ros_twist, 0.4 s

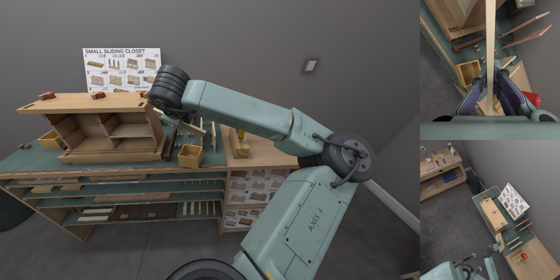R 704 79 243, 69 9 -71, 67 -43 60, 8. Base. Camera 243 -5 509, 80 -4 -60, -6 -100 0

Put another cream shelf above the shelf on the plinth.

twist: {linear: {x: -0.047, y: 0.177, z: -0.037}, angular: {x: -0.38, y: -0.59, z: 0.12}}
gripper: {position: 0.000}
cmd_vel: {linear: {x: 0.000, y: 0.000}, angular: {z: 0.000}}
